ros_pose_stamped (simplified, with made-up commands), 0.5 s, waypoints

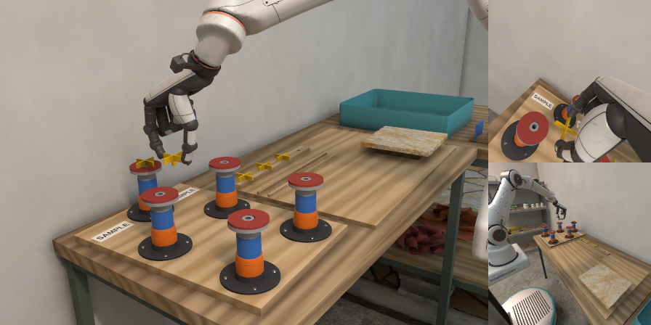R 765 282 1034, 0 1 -100, 99 -11 0, 31, tips 22 31 176, 21 103 178, 9 64 89, -14 60 80, -31 59 72. Base. Camera 151 1050 1355, 47 -81 -34, -87 -49 -4
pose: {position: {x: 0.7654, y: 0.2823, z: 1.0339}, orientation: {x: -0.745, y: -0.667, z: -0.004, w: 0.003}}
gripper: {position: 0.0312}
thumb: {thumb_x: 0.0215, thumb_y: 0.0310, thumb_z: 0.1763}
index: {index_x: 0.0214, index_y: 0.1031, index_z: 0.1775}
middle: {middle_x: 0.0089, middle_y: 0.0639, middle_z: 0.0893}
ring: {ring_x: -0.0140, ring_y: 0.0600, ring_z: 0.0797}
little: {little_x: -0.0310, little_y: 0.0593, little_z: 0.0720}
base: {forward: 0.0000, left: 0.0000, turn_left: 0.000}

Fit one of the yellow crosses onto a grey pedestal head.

pose: {position: {x: 0.7665, y: 0.3371, z: 1.0009}, orientation: {x: -0.742, y: -0.670, z: -0.006, w: 0.006}}
gripper: {position: 0.0158}
thumb: {thumb_x: 0.0223, thumb_y: 0.0415, thumb_z: 0.1745}
index: {index_x: 0.0226, index_y: 0.0923, index_z: 0.1757}
middle: {middle_x: 0.0089, middle_y: 0.0640, middle_z: 0.0894}
ring: {ring_x: -0.0142, ring_y: 0.0603, ring_z: 0.0795}
little: {little_x: -0.0302, little_y: 0.0586, little_z: 0.0727}
base: {forward: 0.0001, left: 0.0001, turn_left: 0.000}
